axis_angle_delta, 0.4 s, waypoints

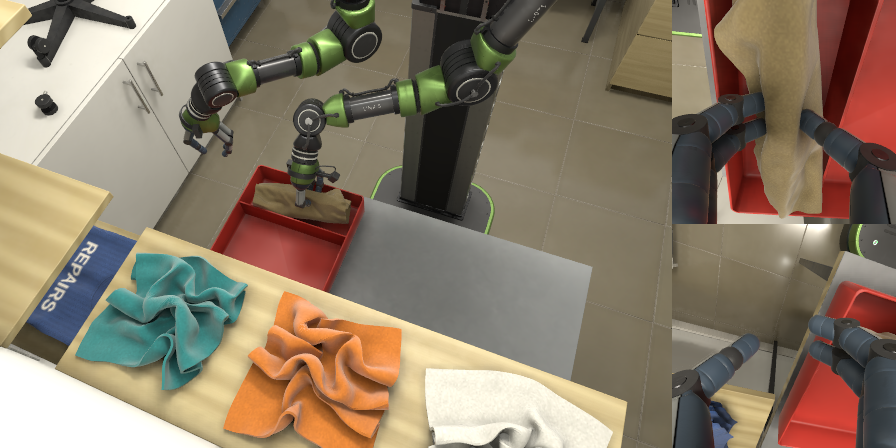R 371 -499 166, 0 0 -100, -38 93 0, 40, tips 0 -29 145, 12 28 146, -12 28 146. L 381 -232 99, 0 0 -100, 100 0 0, 22, tips 0 19 144, 12 -21 146, -12 -19 146. Base. Camera 951 163 1183, -42 -24 -88, -38 92 -8

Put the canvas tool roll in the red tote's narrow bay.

right position: 0.0 0.0 0.0; gripper: 4.0; thumb: 0.0 0.0 0.0; index: 0.0 0.0 0.0; middle: 0.0 0.0 0.0
left position: 0.1 0.0 -1.7; rotation: -0.32 -0.77 0.56 0.1; gripper: 0.7; thumb: 0.0 -1.5 -0.6; index: 0.0 1.4 -0.4; middle: 0.0 1.3 -0.4
